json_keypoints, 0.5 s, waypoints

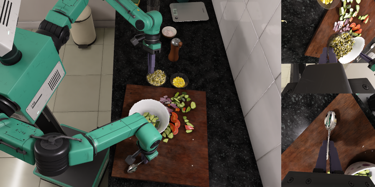R 533 -61 48, -4 -4 -100, -82 57 1, 6. L 438 301 142, 16 -44 -89, 74 -54 40, 4. Camera 612 -341 1021, -17 50 -85, 94 33 0
{"right": {"points": [537.4, -55.8, 168.1, 543.7, -68.2, 48.2, 522.4, -53.4, 48.3]}, "left": {"points": [418.8, 353.0, 247.9, 446.6, 294.2, 146.3, 429.0, 307.2, 136.8]}}

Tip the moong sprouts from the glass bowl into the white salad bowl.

{"right": {"points": [529.3, -61.4, 168.7, 538.6, -69.3, 48.8, 515.7, -64.0, 48.9]}, "left": {"points": [484.2, 291.2, 253.9, 488.7, 226.8, 152.2, 478.2, 242.9, 143.7]}}
